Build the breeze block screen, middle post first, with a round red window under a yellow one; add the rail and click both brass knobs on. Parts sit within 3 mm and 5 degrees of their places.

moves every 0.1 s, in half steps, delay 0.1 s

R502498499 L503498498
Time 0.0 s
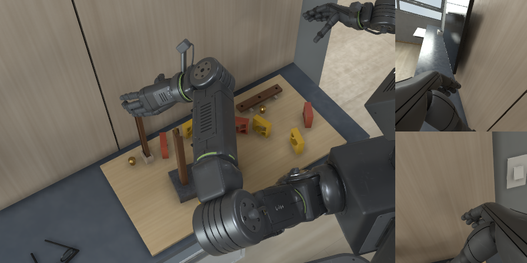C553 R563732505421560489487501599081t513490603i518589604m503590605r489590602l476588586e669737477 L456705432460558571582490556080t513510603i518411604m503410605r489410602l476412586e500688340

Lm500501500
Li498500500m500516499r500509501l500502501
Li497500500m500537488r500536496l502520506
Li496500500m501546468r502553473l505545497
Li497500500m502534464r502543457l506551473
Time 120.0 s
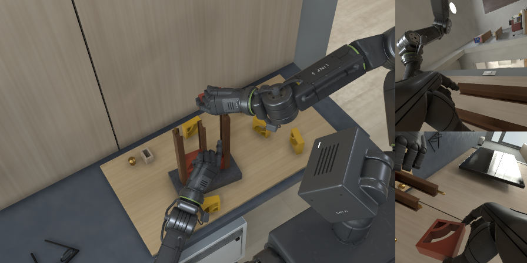C553 R494731446465542583408500461039t513504604i513573605m505537557r492535551l482534546e598695445 L489774433495514599430570487060t512510603i512412604m505464562r491466555l482467550e451788317

R504498499
R506500501 L504498499
hold
hold
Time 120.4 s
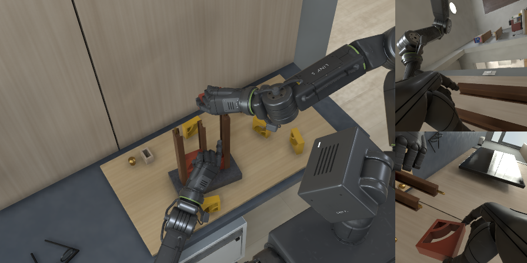C553 R494731446465542583408500461039t513504604i513573605m505537557r492535551l482534546e599695445 L489774433495514599430570487060t512510603i512412604m505464562r491466555l482467550e451788317

hold
hold
hold
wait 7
R503502501487500494500
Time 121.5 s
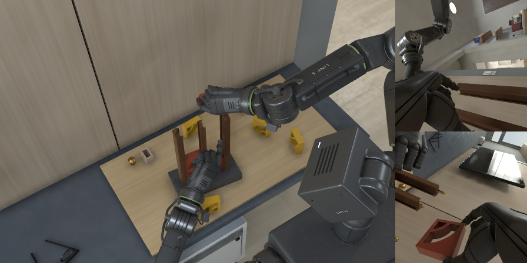C553 R494731446465542583408500461039t513504604i513573605m505537557r492535551l482534546e599695446 L489774433495514599430570487060t512510603i512412604m505464562r491466555l482467550e452788317

R503506501473500489500t501509500i500491500
R504508502463500484500t501516499i500484499m500500499r500500499l501500499e506488491
R504508502459500484500t501520498i501481498m500500498r500501498l501500498e505490492
R504508502460500486500i501481498e502494496
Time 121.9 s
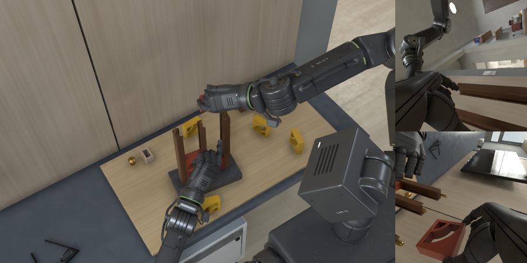C553 R494732447467553578408500461038t513505604i513573605m505537557r492535551l482534546e599694445 L489774433495514599430570487060t512510603i512412604m505464562r491466555l482467550e452788317

R504508502462500486500t500520498i501480498m500500498r500500498l500500498
R503506501475500490500m500500498r500501498
Rm500500498l500501499
hold
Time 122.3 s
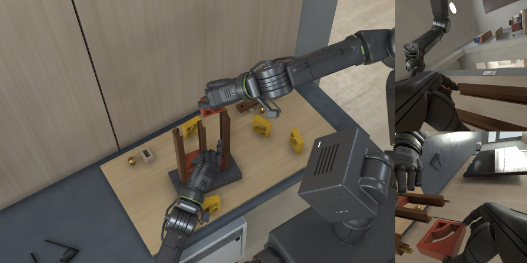C553 R494735447473572564408499461037t513505604i512572605m505537554r492536548l482534544e600694445 L489774433495514599430570487060t512510603i512412604m505464562r491466555l482467550e452788317

hold
R503498498
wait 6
R502510499495498496500 L493492519
R502520499492496491500 L486486538
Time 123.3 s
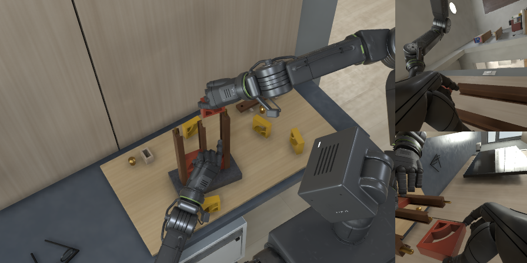C553 R495735447473573563408499461037t513505604i512572605m505537553r492536548l482535543e600694445 L489774433495514599430570487060t512510603i512412604m505464562r491466555l482467550e452788317

R502528499492496491500 L480482554
R502528499494498494500 L480484554
R501522497 L485486536
R499514496
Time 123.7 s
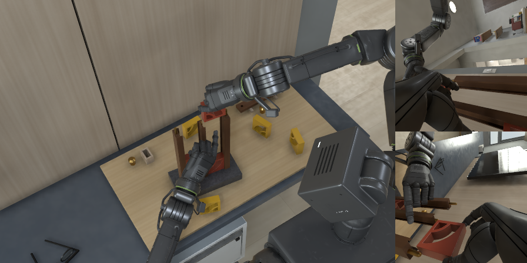C553 R494739447475576560409502460037t513505604i512572605m505537553r492536548l482535543e599696446 L486772441495514599430570487060t512510603i512412604m505464562r491466555l482467550e449786324

R499514496
R501516497 L502498499
R502524499t499520498i502480498m500501499l500500499e494506502
R502530499e495506503
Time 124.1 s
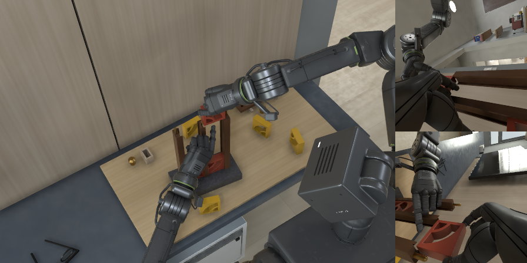C553 R494742446475577559409502460037t513505604i512572605m505537553r492536548l482535543e598697447 L485771443495514599430570487060t512510603i512412604m505464562r491466555l482467550e449786326

R502524499
R503512498
hold
hold
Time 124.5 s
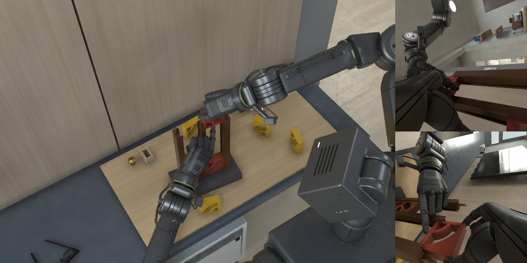C553 R494746447475577559409502460037t512506604i512573605m505538552r492536547l482535542e597697447 L485771443495514599430570487060t512510603i512412604m505464562r491466555l482467550e449786326

hold
hold
hold
hold
hold
hold
hold
hold
hold
hold
hold
hold
hold
hold
hold
hold
hold
hold
hold
hold
hold
hold
hold
Rt501520498
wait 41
Rt502520498
hold
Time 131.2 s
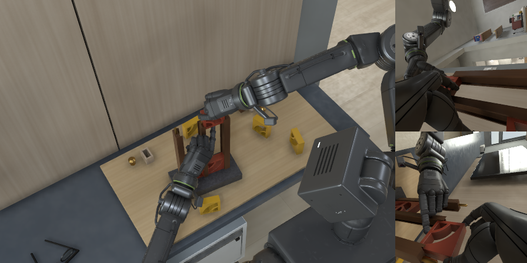C553 R494746446475577559409502460037t512506604i512573605m505538552r492536547l482535542e597697447 L485771443495514599430570487060t512510603i512412604m505464562r491466555l482467550e449786326

hold
hold
hold
hold
hold
hold
hold
hold
hold
hold
hold
Rt500520498
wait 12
Rt499520498i502480498
hold
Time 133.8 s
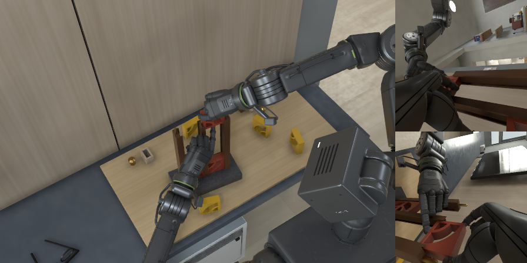C553 R494746446475577559409502460037t513506604i512572605m505538552r492536547l482535542e597697447 L485771443495514599430570487060t512510603i512412604m505464562r491466555l482467550e449786326

hold
hold
hold
hold
hold
hold
hold
hold
hold
hold
hold
hold
hold
hold
hold
hold
hold
hold
hold
hold
hold
hold
hold
hold
hold
hold
hold
Rt501520498
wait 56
Rt502520498i501480498
hold
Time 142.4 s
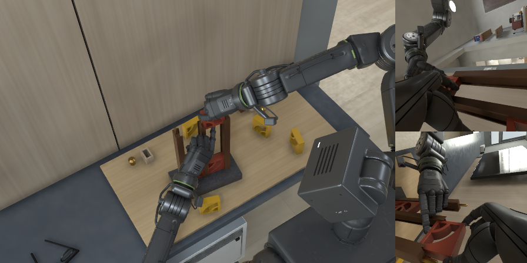C553 R494746446475577559409502460037t513506604i513573605m505538552r492536547l482535542e597697447 L485771443495514599430570487060t512510603i512412604m505464562r491466555l482467550e449786326

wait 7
Rt500520498
hold
hold
hold
hold
hold
hold
Rt499520498
hold
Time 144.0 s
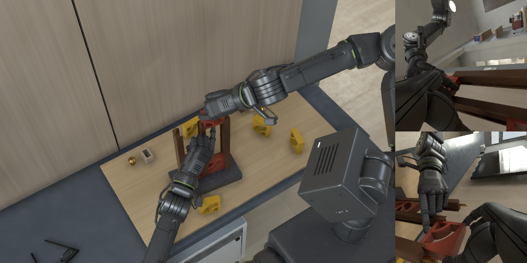C553 R494746447475577559409502460037t514506604i512572605m505538552r492536547l482535542e597697447 L485771443495514599430570487060t512510603i512412604m505464562r491466555l482467550e449786326

hold
hold
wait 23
Rt498520498i502480498
hold
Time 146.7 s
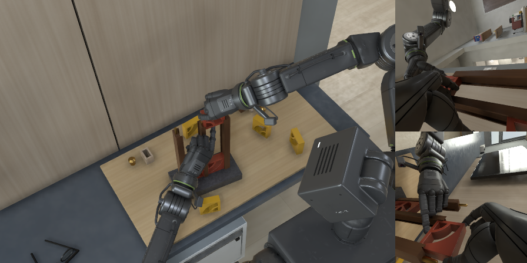C553 R494746446475577559409502460037t513506604i512573605m505538552r492536547l482535542e597697447 L485771443495514599430570487060t512510603i512412604m505464562r491466555l482467550e449786326

hold
hold
hold
hold
Rt500519498
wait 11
Rt501519498
hold
hold
hold
hold
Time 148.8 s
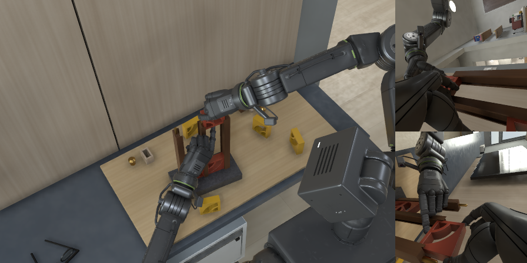C553 R494746446475577559409502460037t513506604i513573605m505538552r492536547l482535542e597697447 L485771443495514599430570487060t512510603i512412604m505464562r491466555l482467550e449786326

hold
hold
hold
hold
hold
hold
hold
hold
hold
hold
hold
hold
hold
hold
hold
hold
hold
hold
hold
hold
hold
hold
hold
hold
hold
hold
Rt501520498
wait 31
Rt502520498
hold
hold
hold
hold
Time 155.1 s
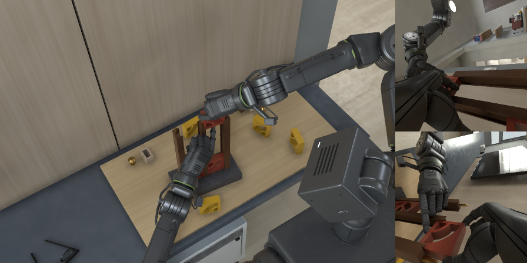C553 R494746446475577559409502460037t514506604i513573605m505538552r492536547l482535542e597697447 L485771443495514599430570487060t512510603i512412604m505464562r491466555l482467550e449786326

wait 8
Rt500520498
hold
hold
hold
Rt500510500i501490500
Rt501500500i500499500
Rt500499500i500501500 L503500498
Rt500499500i500501500
Rt500498500i500502500
Rt500498500i500502500 L502498499
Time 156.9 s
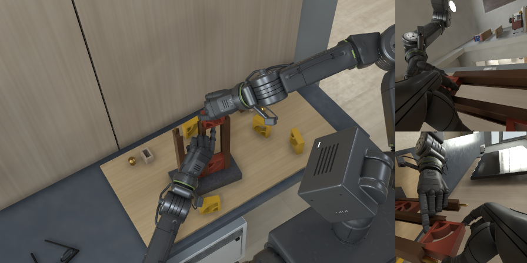C553 R494746447475577559409502460041t514503604i513575605m505538552r492536547l482535542e597697447 L485771443495514599430570487060t512510603i512412604m505464562r491466555l482467550e449786326

Rt499493500i500508500m500499504r500500501l500498502 Li500499500
Rm500500505r500497503l500498504
Rm500500505r500498505l500499503
Rm500500505r500499503l501500505 Li500498499
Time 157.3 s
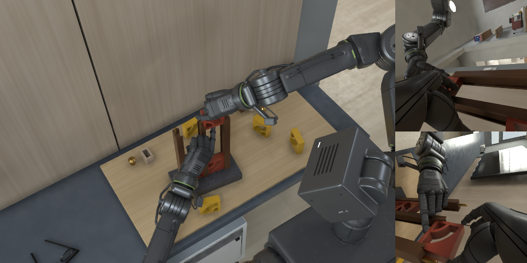C553 R494746447475577559409502460050t513497605i513582605m505537556r492535549l482533544e597697447 L485771443495514599430570487060t512510603i513412604m505464562r491466555l482467550e449786326

Rm500499504r500500502
Rm500499504r500500502 L502500499
R503482498 L503514498495496503500
R504454495r500500502l500500501 L507540493487488509500i499495498
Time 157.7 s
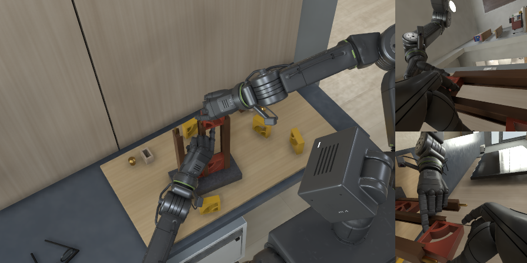C553 R494746447475577559409502460052t513496604i513583605m505537561r492534552l482533549e597697447 L485771443495514599430570487059t512510603i513414605m505464562r491466555l482467550e449786326

R495444518499494503500 L511566491478482514500
R482460557500486507500r500500502 L513584487472478519500i499494498
R470498593499480510500 L513594487469476518500
R463540612502478511500e488576541 L512604490464472514500t510508499
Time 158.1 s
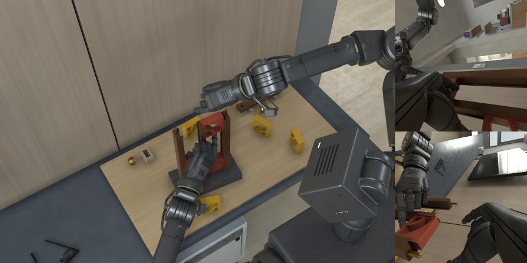C553 R493739449473577558410501457051t513496604i513583605m505537562r492534555l482533550e598697447 L486780442486522596427563474053t504503604i513411604m505464562r491466555l482467550e454792323

R464578602505480508500e482580538 L511608491462472511500t520518499
R471608581509484506500e480576532 L508608487464474507500t533527501
R477626560510488505500e483576528 L507600486471480500500t549535503i500501500
R500482488499502498500e504488495 L496500501502500499500t557538506i500503501
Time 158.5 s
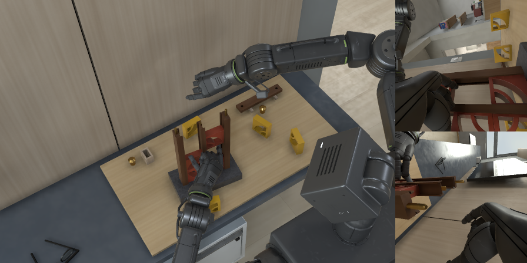C553 R487748466462574556416497447051t513496604i513583605m505537562r492534556l482533550e596710453 L487792440468536588425547454034t472483592i513408603m505464562r491466555l482467550e466802321

Lt523511499i500504502
Lt495495502i499503501
Lt488491504i499503501
hold
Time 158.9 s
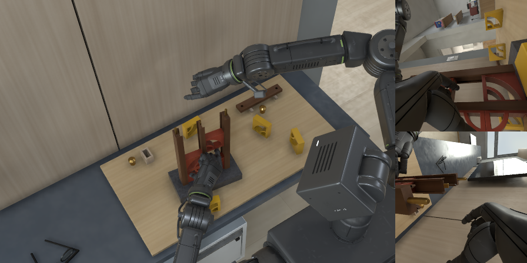C553 R486748466463574556415497447051t513496604i513583605m505537562r492534556l482533550e596708453 L486794441468536587425546453066t524517601i513412604m505464562r491466555l482467550e466802321

Lt496496501
L501500502i499498499
hold
Li499497499
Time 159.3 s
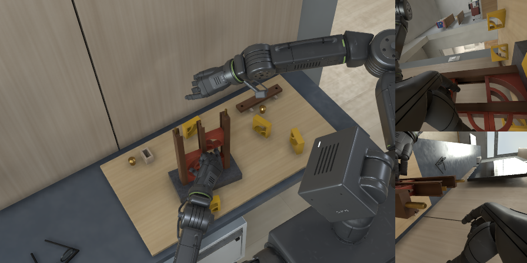C553 R487746465463575555415497447051t513496604i513583605m505537562r492534556l482533550e596708453 L487792440468536588425547454056t513508604i513415605m505464562r491466555l482467550e466802321

hold
Li499495498
Li500497499
hold
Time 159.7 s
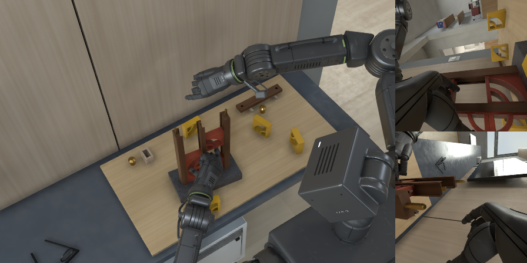C553 R487746465463575556415498447051t513496604i513583605m505537562r492534556l482533550e596708453 L487792440468535588425547454056t512508604i512414605m505464562r491466555l482467550e466802321

Li500497499
hold
hold
R500524507501498502500 L504524495493496497500t500502500i499496499
R496552517504496502500 L507548493488492496500t500503499
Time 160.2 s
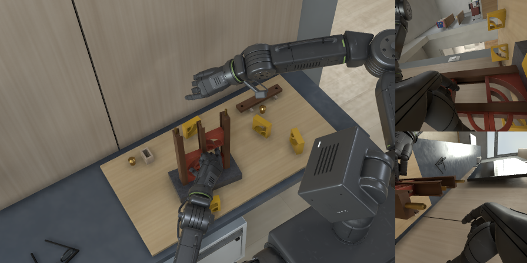C553 R487746465463575556415498447051t513496604i513583605m505537562r492534556l482533550e596708453 L487792440468535588425547454057t512508604i513412604m505464562r491466555l482467550e466802321

R492584529507494503500 L508562490485490495500i500496499
R490604535509492503500e483554518 L509560492488492496500
R487616539510492505500e480560518 L508544487i500498499
R486618540510492505500e477564515 L510528479
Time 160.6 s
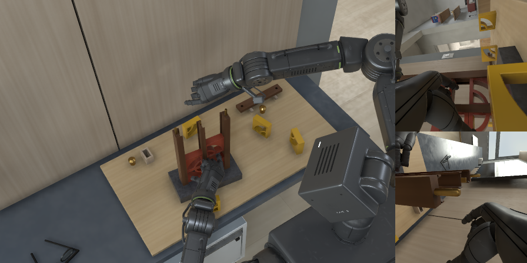C553 R486755468461573556416498445051t513496604i513583605m505537562r492534556l482533550e595714455 L487800439466541584428546448061t512511603i513410603m505464562r491466555l482467550e471805319

R488618541510492505500e478570514 L513508468
R488618541510490505500e474576512 L517494460i499500500
R487616539510492505500e469574508 L520482454i500501500
R488614536509492503500e467578505 L522480453i500502501
